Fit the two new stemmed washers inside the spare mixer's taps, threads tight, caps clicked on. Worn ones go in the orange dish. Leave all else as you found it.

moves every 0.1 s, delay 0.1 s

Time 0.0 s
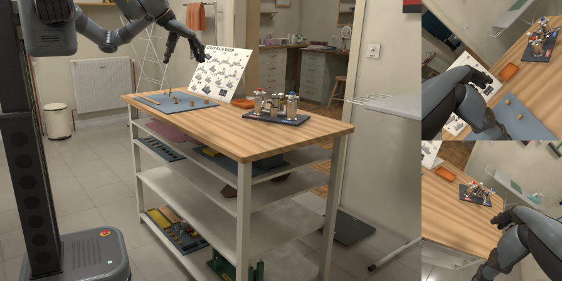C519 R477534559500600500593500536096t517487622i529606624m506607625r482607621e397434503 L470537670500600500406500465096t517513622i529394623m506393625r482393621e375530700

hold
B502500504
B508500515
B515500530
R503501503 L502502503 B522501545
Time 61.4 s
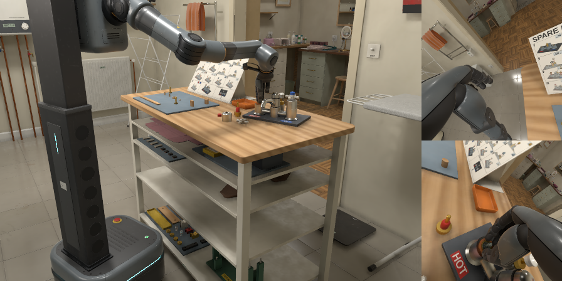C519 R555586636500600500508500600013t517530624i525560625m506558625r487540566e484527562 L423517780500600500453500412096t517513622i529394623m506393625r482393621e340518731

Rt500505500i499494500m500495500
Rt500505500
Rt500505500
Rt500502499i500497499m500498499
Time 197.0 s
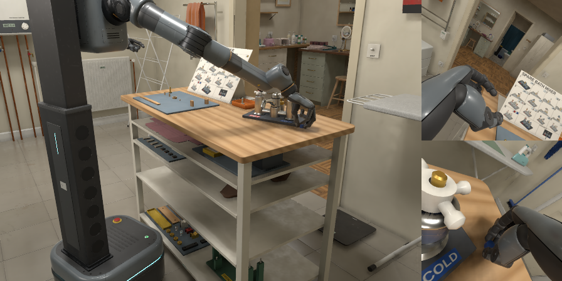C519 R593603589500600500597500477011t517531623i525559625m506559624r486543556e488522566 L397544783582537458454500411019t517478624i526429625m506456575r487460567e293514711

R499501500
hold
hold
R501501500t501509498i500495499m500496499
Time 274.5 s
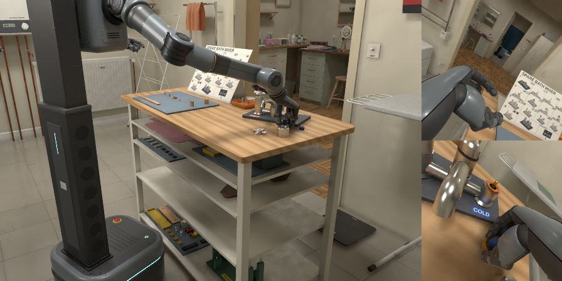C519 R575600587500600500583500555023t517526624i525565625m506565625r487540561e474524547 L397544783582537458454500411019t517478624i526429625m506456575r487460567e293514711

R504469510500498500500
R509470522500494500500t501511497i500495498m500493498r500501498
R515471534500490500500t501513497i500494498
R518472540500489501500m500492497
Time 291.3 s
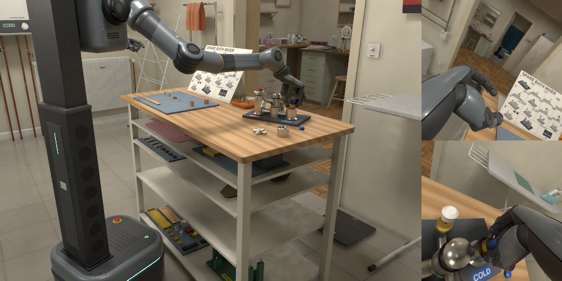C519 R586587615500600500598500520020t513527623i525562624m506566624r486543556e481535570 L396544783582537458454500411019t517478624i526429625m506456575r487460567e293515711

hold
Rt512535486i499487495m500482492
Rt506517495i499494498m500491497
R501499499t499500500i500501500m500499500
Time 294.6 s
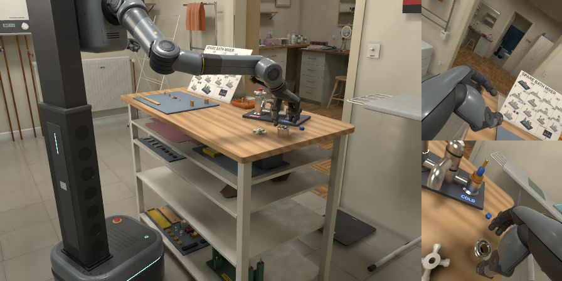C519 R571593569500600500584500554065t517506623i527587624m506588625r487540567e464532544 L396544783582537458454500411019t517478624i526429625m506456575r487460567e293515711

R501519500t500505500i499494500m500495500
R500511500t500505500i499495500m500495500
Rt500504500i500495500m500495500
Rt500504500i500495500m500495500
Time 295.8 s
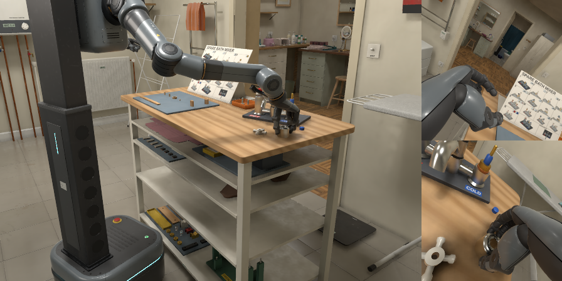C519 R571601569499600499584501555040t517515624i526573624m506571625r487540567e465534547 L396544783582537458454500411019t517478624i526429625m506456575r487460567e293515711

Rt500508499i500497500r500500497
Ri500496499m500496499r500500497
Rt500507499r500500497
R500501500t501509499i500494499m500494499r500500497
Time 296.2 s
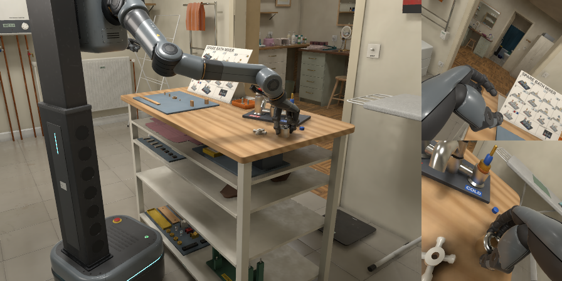C519 R571601569499600499584501555038t517518623i526573625m506572625r487540563e465534547 L396544783582537458454500411019t517478624i526429625m506456575r487460567e293515711

Rr500500497
Rt501510499
Rr500501497
hold
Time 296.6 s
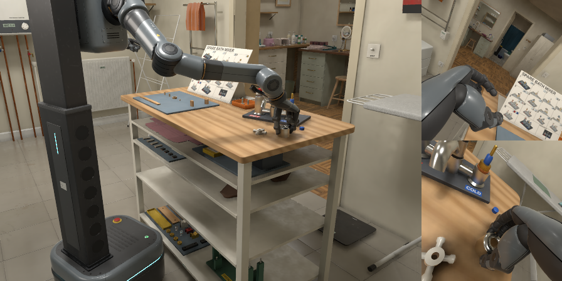C519 R571601569499600499584501555037t517518624i526572625m506571625r487540559e465534547 L396544783582537458454500411019t517478624i526429625m506456575r487460567e293515711

Rt501511498
R501495501m500495498r500501499
R501486502
R504476510t501511498i500494499r500501499
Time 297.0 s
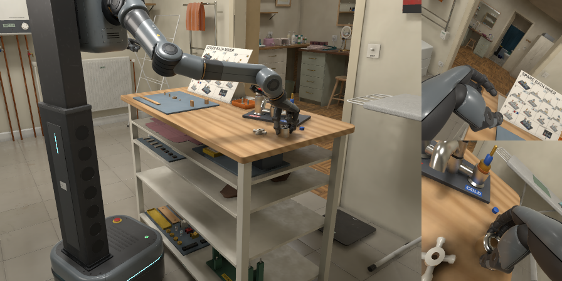C519 R571601570499600499584501555037t517518624i526573625m506571625r487542557e465534546 L396544783582537458454500411019t517478624i526429625m506456575r487460567e293515711

R509469522
R513466533t501512498
R515467540m500494498
R516469542
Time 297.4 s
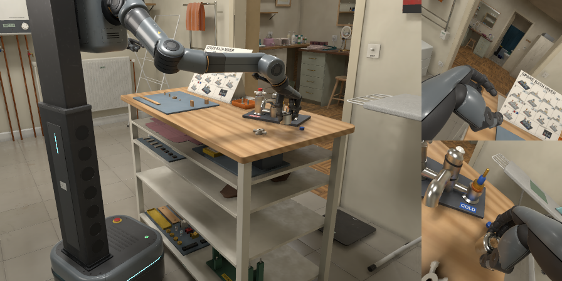C519 R574588578499600499584501555037t517519623i526573625m506571625r486542556e468531546 L396544783582537458454500411019t517478624i526429625m506456575r487460567e293515711

R516469542i499493499
R516468543e521490517
R516468542e521488518
R515470542501500499500
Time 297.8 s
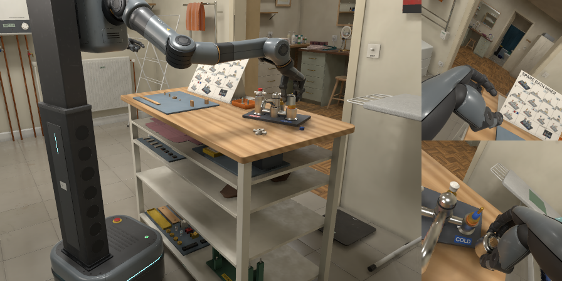C519 R581575597499600499584501555037t517519623i526572625m506571624r486542556e477527553 L397544783582537458454500411019t517478624i526429625m506456575r487460567e293515711

R515474541
R512486532
R506503518500500500500
R502511507
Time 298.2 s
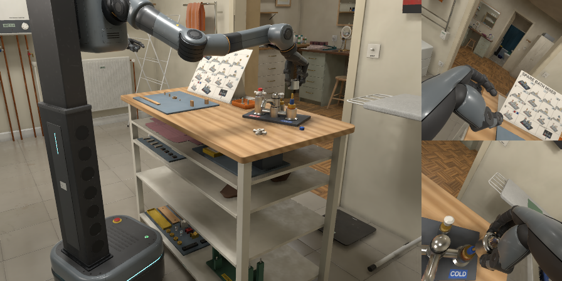C519 R587564614500600500584500555037t517519623i526572625m506571624r486542556e486524563 L396545783582537458454500411019t517478624i526429625m506456575r487460567e293515711

R501507501
hold
hold
hold
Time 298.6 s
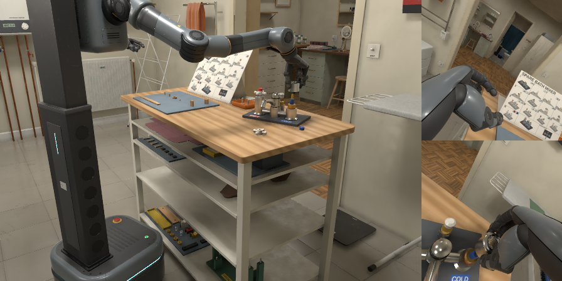C519 R588567615499600500584500555037t517519623i526572625m506571624r486542556e486525565 L397544783582537458454500411019t517478624i526429625m506456575r487460567e293515711

R498509499
R497518498
R497526498
R497528499
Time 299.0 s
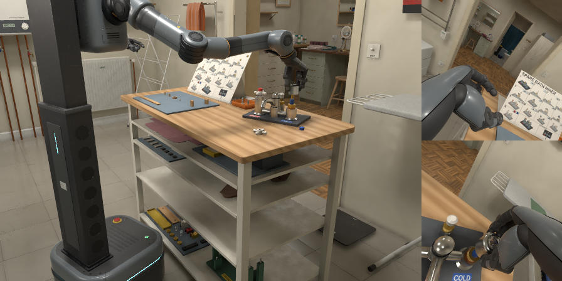C519 R587571615499600500584500555037t517519623i526572625m506571624r486542556e486526565 L396545783582537458454500411019t517478624i526429625m506456575r487460567e293515711

R498526499
R499521499
R500515500
R500511500
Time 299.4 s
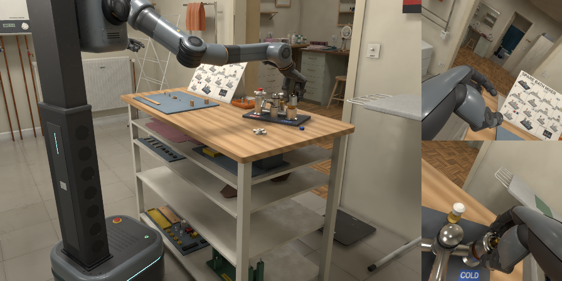C519 R587582615499600500584500555037t517519623i526572625m506571624r486542556e484530567 L397544783582537458454500411019t517478624i526429625m506456575r487460567e293515711

R500506500
hold
hold
hold
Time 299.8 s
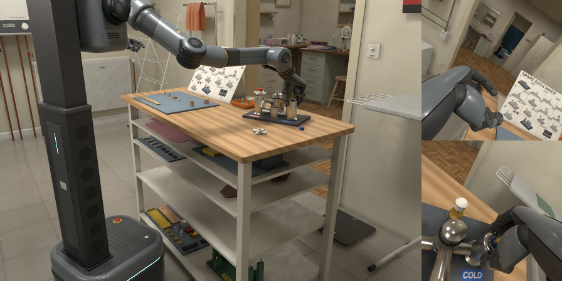C519 R587586615500600500584500555037t517518623i526573625m506571624r486542556e484531568 L397544783582537458454500411019t517478624i526429625m506456575r487460567e293515711

hold
Rt501506499i500497499m500497499
R499501500t501500500i500499500m500499500
Rt500499500i500501500m500501500
Rt500498500i500502500m500502500
Rt500498500i500502500m500502500
R500498500t500497500i500503500m500502500
R500489500t500493500i501508500m500510500r500499504
R501478500t500495500m500509500r500498506
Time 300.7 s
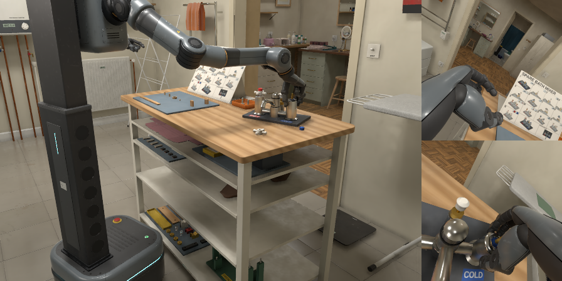C519 R586586615499600500584500555043t517515623i526575625m506574625r486542556e484531568 L396544783582537458454500411019t517478624i526429625m506456575r487460567e293515711

R501469500r500498508
R500463499
R496462496500501500500r500500504
R491469490500503500500
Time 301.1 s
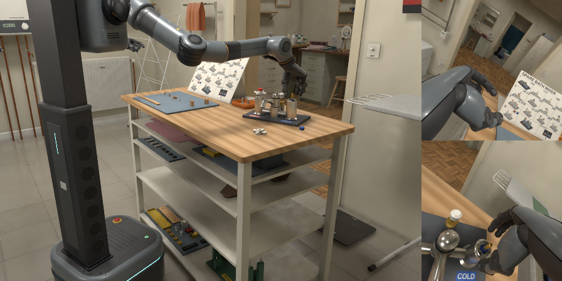C519 R586571614500600500584500554056t516511623i527583625m506583625r487540565e484526563 L396544783582537458454500411019t517478624i526429625m506456575r487460567e293515711

R481490478500506500500
R471511468500509500500r500500501
R466523464500510501500
R466524463500511501500
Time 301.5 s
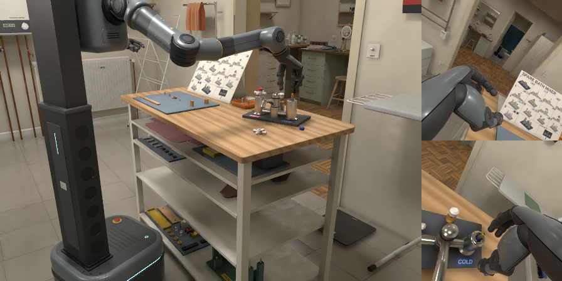C519 R578568606500600500588500547056t516510623i527583625m506583625r487540566e477528554 L396545783582537457454500411019t517478624i526429625m506456575r487460567e293515711

R466525463500511500500
R466524464499510500500
R466524464499510501500
R468525465500510501500
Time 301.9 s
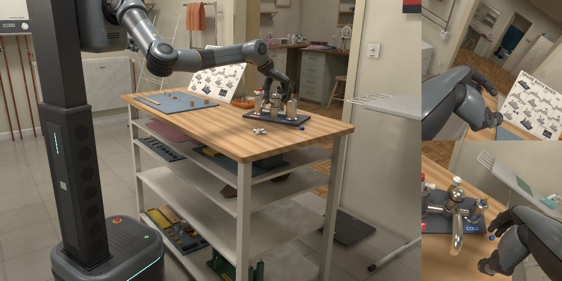C519 R563579590500600500595500532056t516510623i527583625m506583625r487540567e459534542 L397544783582537457454500411019t517478624i526429625m506456575r487460567e293515711

R472529470500509500500
R477531477500507500500
R487528487
R496523496
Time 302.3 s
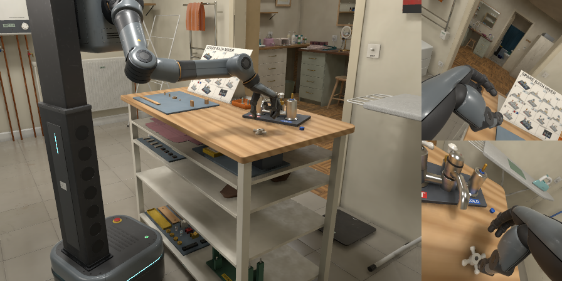C519 R551592576500600500598500518056t516510623i527583625m506583625r487540567e442539538 L396544783582537458454500411019t517478624i526429625m506456575r487460567e293515711

R500513500
hold
hold
R500500500
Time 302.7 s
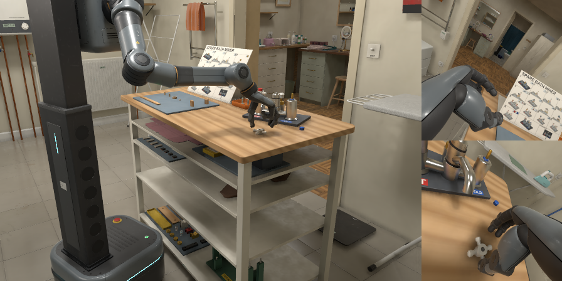C519 R550597576500600500598500518056t516510623i527583625m506583625r487540567e442540539 L397545783582537458454500411019t517478624i526429625m506456575r487460567e293515711

R500501501t500503500i500497500m500497500
R500508501t500505500i500495500m500495500
R500514501t500505500m500495500
R501516501t500505500i500495500m500495500
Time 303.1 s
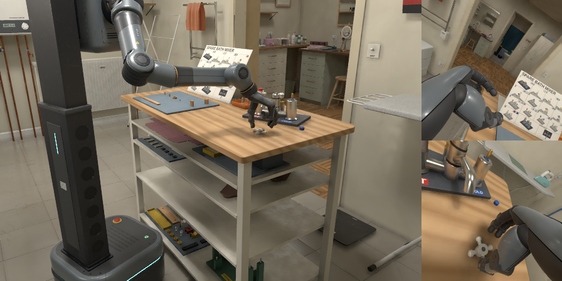C519 R550598576500600500598500518051t516513623i527580625m506581625r487540567e442540540 L396544783582537458454500411019t517478624i526429625m506456575r487460567e293515711

R500515501t500504500i500495500m500495500
R500509501t500504500i500495500m500495500
Rt500504500i500495500m500495500
R499502500t500504500i500495500m500495500
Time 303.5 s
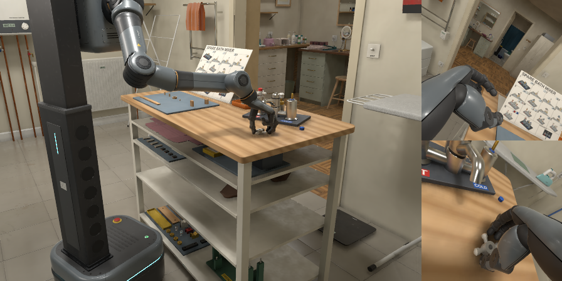C519 R551604576500600500598500519040t517518623i526574625m506574625r487540567e443542542 L396544783582537458454500411019t517478624i526429625m506456575r487460567e293515711

Rt500504500i499495500m500495500
Rt500504500i499494500m500495500
Rt500504500i499494500m500495500
Rt500499500i500496500m500499500
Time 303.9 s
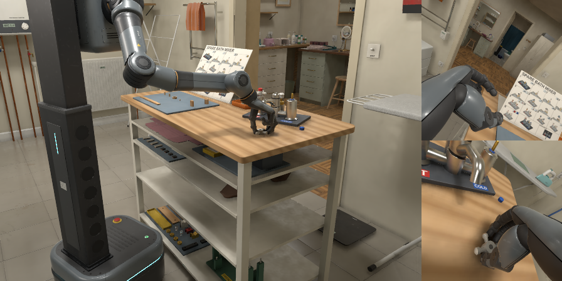C519 R551603576501600500598499519031t517522624i526571625m506568625r487540567e442542542 L396545783582537458454500411019t517478624i526429625m506456575r487460567e293515711

Rt501504499i500497499m500498499
Rt501509498i500496498m500497498r500500497
R499503499499500501500t501510498
Ri500495499m500496499r500500497
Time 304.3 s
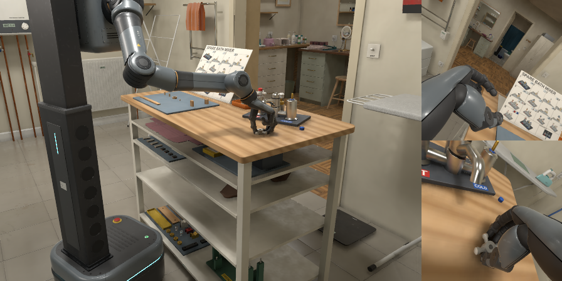C519 R551604576501600500598499519029t517523623i526570624m506567624r487540564e443542542 L396544783582537458454500411019t517478624i526429625m506456575r487460567e293515711

Rr500500497
R499500499r500500497
R499493500r500500497
R501483502
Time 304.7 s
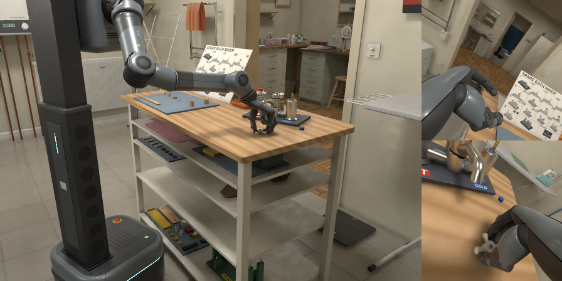C519 R550603576500600499598500519029t517523623i526569625m506567625r487540561e443542542 L396545783582537458454500411019t517478624i526429625m506456575r487460567e293515711

R509473509t500508499r500501497e511492495
R516469516
R524469524
R530472530r500501498 L500500500
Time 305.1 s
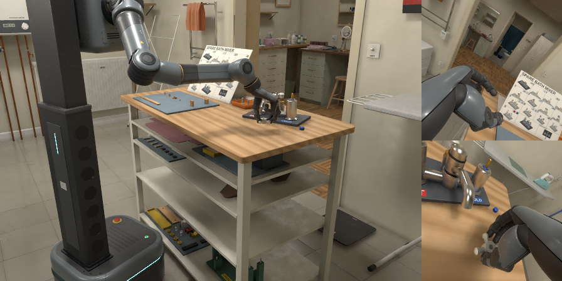C519 R555592581500600499598500519029t516523623i526569625m506567625r487541558e447540541 L396544783582537458454500411019t517478624i526429625m506456575r487460567e293515711

R532473532
R532472533
R530473531 L500500500
R530473531
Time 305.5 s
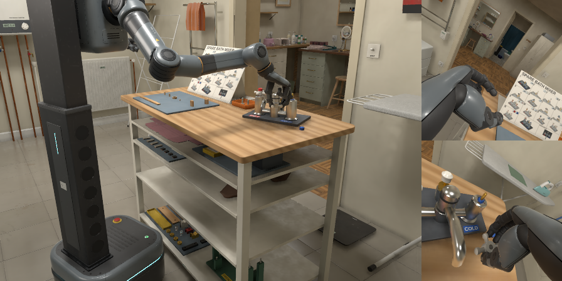C519 R571579597499600499598501519029t516523623i526569625m506567625r487542557e466537551 L396544783582537458454500411019t517478624i526429625m506456575r487460567e293515711

R531473531
R531474532
R529478531
R526485528
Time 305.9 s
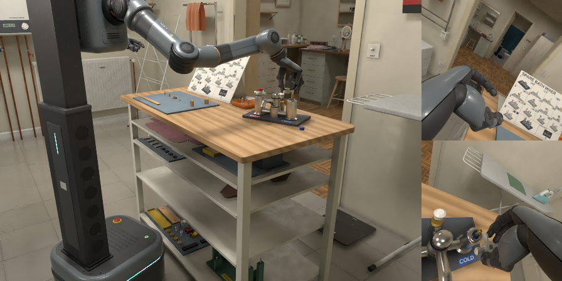C519 R582569609499600499598501519029t516523623i526569625m506567625r487542556e478534561 L396544783582537458454500411019t517478624i526429625m506456575r487460567e293515711

R517499517
R506512506
R500512501
hold
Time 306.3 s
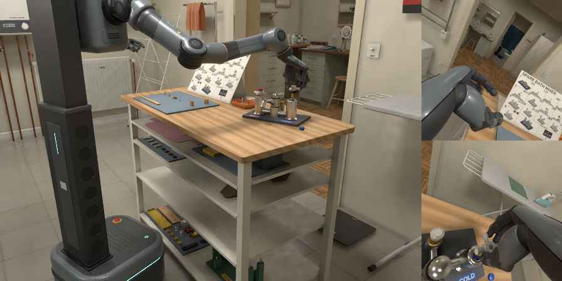C519 R588570615499600499598501519029t516523623i526569625m506567625r487542556e484531570 L396545783582537458454500411019t517478624i526429625m506456575r487460567e293515711

hold
hold
R500503500
R499508499
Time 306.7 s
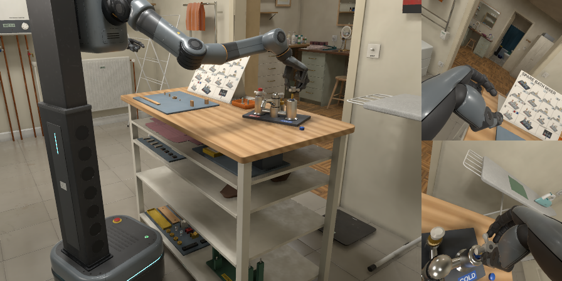C519 R588570615500600500598500519029t516523623i526569625m506567625r487542556e484532570 L396544783582537458454500411019t517478624i526429625m506456575r487460567e293515711

R499512498
R499514499
R500513500
R500511500
